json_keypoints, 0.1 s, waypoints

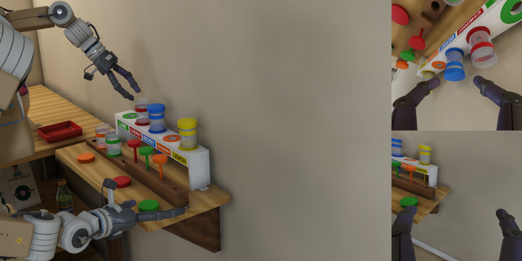R 329 -196 113, 94 26 -21, 29 -94 16, 126, tips 0 -74 146, 0 74 147. L 548 279 224, 46 -45 -77, 71 71 1, 53, tips 0 35 146, 0 -35 147. Base. Camera -221 -1208 741, 52 78 -36, 82 -57 -4
{"right": {"points": [215.9, -226.7, 138.8, 307.5, -127.0, 101.4, 350.5, -264.6, 124.8], "thumb": [0.0, -74.4, 146.1], "index": [0.0, 73.6, 146.7]}, "left": {"points": [493.1, 332.6, 315.9, 573.7, 304.9, 223.8, 521.9, 252.9, 223.3], "thumb": [0.0, 35.4, 145.9], "index": [0.0, -34.7, 146.5]}, "base": [0.0, 0.0, 0.000]}

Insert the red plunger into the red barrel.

{"right": {"points": [216.9, -226.9, 138.6, 308.6, -127.2, 101.4, 351.4, -264.9, 124.7]}, "left": {"points": [471.3, 309.6, 300.1, 551.8, 280.7, 208.3, 499.9, 228.9, 208.3], "thumb": [0.0, 34.1, 145.7], "index": [0.0, -34.1, 146.6]}, "base": [0.0, 0.2, 0.000]}
